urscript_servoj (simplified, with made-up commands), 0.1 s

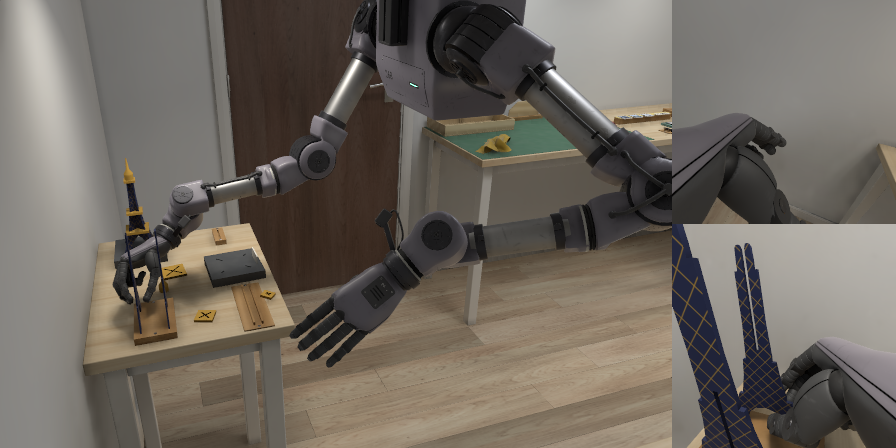R joints 27 -6 57 43 -40 -11, 646 -68 61, 12 65 -75, 99 0 16, 18, tips 15 30 124, 22 63 125, 5 64 126, -11 40 66, -27 37 59. L joints -47 47 131 -6 -32 102, 348 331 192, 37 -53 -77, -82 -58 0, 96, tips 15 12 123, 26 -105 124, 5 -106 125, -16 -106 122, -40 -102 103. Torso joints 639. Base. Camera 557 1052 700, -28 -87 -41, -95 31 -1
right: servoj([0.4669, -0.1070, 0.9965, 0.7524, -0.6987, -0.1983])
right: rq_move(207)
right: set_thumb([0.015, 0.030, 0.124])
right: set_index([0.022, 0.063, 0.125])
right: set_middle([0.005, 0.064, 0.126])
right: set_ring([-0.011, 0.040, 0.066])
right: set_little([-0.027, 0.037, 0.059])
left: servoj([-0.8138, 0.8125, 2.2781, -0.1080, -0.5532, 1.7885])
left: rq_move(0)
left: set_thumb([0.015, 0.012, 0.123])
left: set_index([0.026, -0.105, 0.124])
left: set_middle([0.005, -0.106, 0.125])
left: set_ring([-0.016, -0.106, 0.122])
left: set_little([-0.040, -0.102, 0.103])
set_torso([0.639])
set_base([0.000, 0.000, 0.0000])

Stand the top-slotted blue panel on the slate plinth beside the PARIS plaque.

right: servoj([0.4662, -0.1067, 0.9978, 0.7513, -0.6991, -0.1966])
right: rq_move(216)
right: set_thumb([0.015, 0.033, 0.124])
right: set_index([0.022, 0.061, 0.125])
right: set_middle([0.005, 0.059, 0.125])
right: set_ring([-0.012, 0.040, 0.066])
right: set_little([-0.027, 0.038, 0.059])
